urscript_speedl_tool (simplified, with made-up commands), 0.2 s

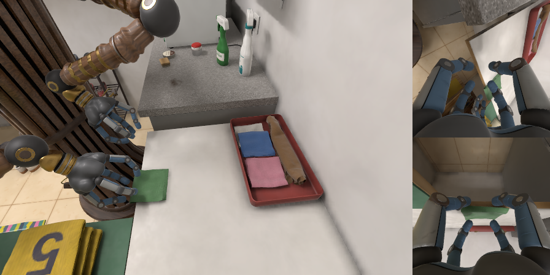R -294 575 318, 62 78 6, 48 -44 76, 72, tips 0 -46 179, 46 0 178, 0 46 178, -45 0 179. L -330 534 532, 65 74 -17, 68 -47 56, 53, tips 0 37 179, 37 0 179, 0 -36 179, -37 0 179. Base. Camera 1419, -4 74 68, 100 5 0

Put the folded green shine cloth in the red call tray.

right: speedl(in_tool([0.022, 0.000, 0.013, -0.12, -0.10, -0.01]), a=5)
right: rq_move(161)
right: set_thumb([0.000, 0.000, 0.000])
right: set_index([0.000, 0.000, 0.000])
right: set_middle([0.000, 0.000, 0.000])
right: set_ring([0.000, 0.000, 0.000])
left: speedl(in_tool([0.000, 0.000, 0.000, 0.00, 0.00, 0.00]), a=5)
left: rq_move(185)
left: set_thumb([0.000, 0.000, 0.000])
left: set_index([0.000, 0.000, 0.000])
left: set_middle([0.000, 0.000, 0.000])
left: set_ring([0.000, 0.000, 0.000])
set_base([0.000, 0.000, 0.00])
